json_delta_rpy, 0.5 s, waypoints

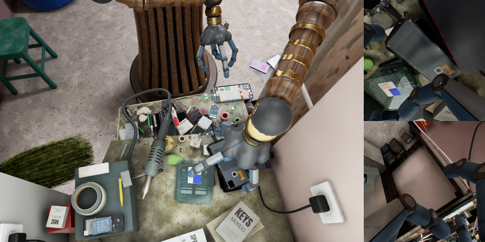R 339 191 780, 57 9 -82, 81 13 58, 50, tips 0 35 123, 55 0 179, 1 104 181, -55 0 179. L 809 139 954, 4 -14 -99, -28 95 -14, 84, tips 0 -34 121, 93 0 179, 0 -138 161, -93 0 179. Camera 1002 -25 1721, -40 3 -92, 10 99 -1

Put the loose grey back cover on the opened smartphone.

{"right": {"position": {"x": -0.1, "y": 0.3, "z": 0.0}, "thumb": {"thumb_x": 0.0, "thumb_y": 0.0, "thumb_z": -1.7}, "index": {"index_x": -0.1, "index_y": 0.0, "index_z": 0.0}, "middle": {"middle_x": -0.3, "middle_y": 0.3, "middle_z": -0.3}, "ring": {"ring_x": 0.5, "ring_y": 0.0, "ring_z": 0.6}}, "left": {"position": {"x": 0.1, "y": -0.2, "z": -24.3}, "rotation": {"roll": -0.3, "pitch": -0.3, "yaw": 2.9}, "grip": 0.44, "thumb": {"thumb_x": 0.0, "thumb_y": 0.7, "thumb_z": -0.7}, "index": {"index_x": 0.2, "index_y": 0.0, "index_z": 0.1}, "middle": {"middle_x": 0.0, "middle_y": -0.9, "middle_z": -0.7}, "ring": {"ring_x": 0.4, "ring_y": 0.0, "ring_z": 0.1}}}
